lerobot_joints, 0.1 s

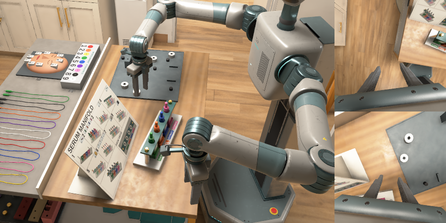R joints 88 36 -93 98 -92 86 -68, 624 -176 118, 0 1 -100, -76 -66 0, 54. L joints 104 70 -90 95 -84 103 -154, 554 519 277, 0 0 -100, 0 -100 0, 71. Torso joints 761. Base. Camera 754 1086 1181, -15 -71 -69, -98 19 2
{"right_j1.pos": 87.9, "right_j2.pos": 35.7, "right_j3.pos": -92.6, "right_j4.pos": 98.4, "right_j5.pos": -92.2, "right_j6.pos": 86.0, "right_j7.pos": -68.2, "right_grip.pos": 42, "left_j1.pos": 104.2, "left_j2.pos": 70.3, "left_j3.pos": -89.8, "left_j4.pos": 95.4, "left_j5.pos": -83.9, "left_j6.pos": 102.9, "left_j7.pos": -154.2, "left_grip.pos": 55, "t1.pos": 760.8, "forward.pos": 0.0, "left.pos": 0.0, "turn_left.pos": 0.0}

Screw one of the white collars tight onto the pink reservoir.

{"right_j1.pos": 85.3, "right_j2.pos": 41.0, "right_j3.pos": -93.8, "right_j4.pos": 96.8, "right_j5.pos": -94.6, "right_j6.pos": 83.7, "right_j7.pos": -75.6, "right_grip.pos": 42, "left_j1.pos": 104.2, "left_j2.pos": 70.3, "left_j3.pos": -89.8, "left_j4.pos": 95.4, "left_j5.pos": -83.9, "left_j6.pos": 102.9, "left_j7.pos": -154.2, "left_grip.pos": 55, "t1.pos": 760.9, "forward.pos": 0.1, "left.pos": 0.0, "turn_left.pos": 0.0}
